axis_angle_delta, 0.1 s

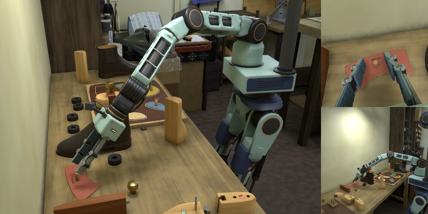R 733 449 65, 63 18 -75, 27 -96 0, 48. Base. Camera 607 1340 658, -13 -90 -42, -99 14 0

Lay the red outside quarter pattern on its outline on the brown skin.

position: 0.6 0.1 -2.1; rotation: 0.61 -0.69 0.40 0.5
base: 0.0 0.0 0.0
